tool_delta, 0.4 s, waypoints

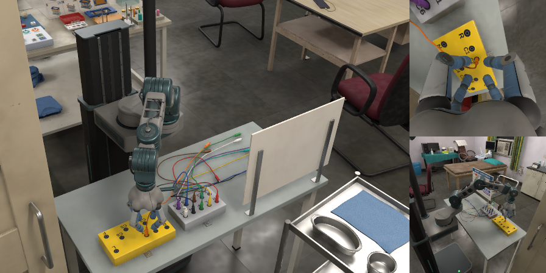R -132 1177 1108, -1 100 2, -54 1 -84, 44, tips 0 -32 158, 30 0 157, 0 31 158, -31 0 158. Base. Camera 1289, 3 60 80, 100 -5 0

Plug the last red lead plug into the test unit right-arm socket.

R498495437477523500492t500506500i495500500m500495500r505500500 B500500500
